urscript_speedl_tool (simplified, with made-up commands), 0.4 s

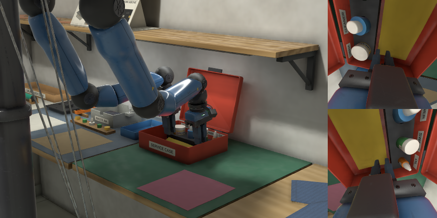R 134 591 1755, 9 99 9, 72 -13 68, 16. L 22 588 1873, 10 99 9, -72 13 -68, 16. Base. Camera 1425, 0 26 97, 100 0 0

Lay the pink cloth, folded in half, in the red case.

right: speedl(in_tool([-0.060, -0.121, -0.131, -0.13, 0.01, 0.00]), a=5)
right: rq_move(146)
left: speedl(in_tool([0.060, 0.120, -0.130, 0.12, 0.00, 0.00]), a=5)
left: rq_move(146)
set_base([0.000, 0.000, 0.000])
